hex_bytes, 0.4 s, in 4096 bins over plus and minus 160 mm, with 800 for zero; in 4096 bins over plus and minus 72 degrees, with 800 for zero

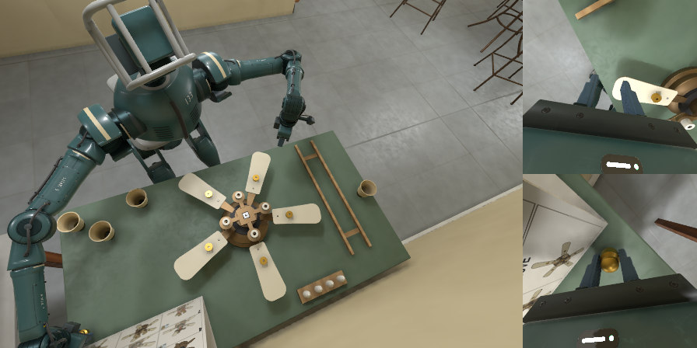R -477 995 -138, 0 100 0, -97 0 23, 31. L 173 829 556, 0 100 0, -23 0 -97, 40. Base. Camera 1024, 10 90 43, 99 -11 0

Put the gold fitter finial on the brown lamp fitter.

55C5BE6AB7FD8034CDFF8800800800800800800A2B800800800
